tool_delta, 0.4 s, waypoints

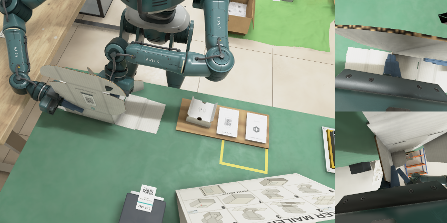R -286 767 426, 90 34 -25, 27 -1 96, 1. L -163 738 415, -14 89 -44, -95 0 31, 0. Base. Camera 829, 3 88 48, 100 -3 0

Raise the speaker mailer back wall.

R498464504502500502499 L489488465489482498501
